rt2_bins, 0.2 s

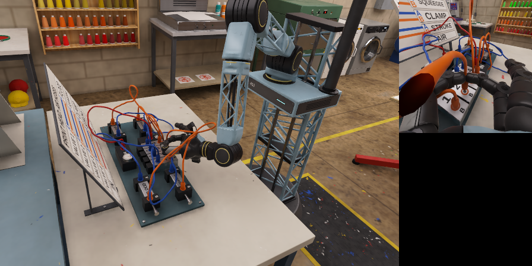R 721 91 104, 46 -85 -24, -88 -47 -2, 0, tips 0 -11 158, 30 95 176, 0 8 160, -30 94 176. Base. Camera 1107 930 746, -46 -71 -54, -87 49 8

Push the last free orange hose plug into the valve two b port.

0 128 128 125 128 128 128 255 128 128 128 128 128 128 128 128 128 128 128 128 128 128 128
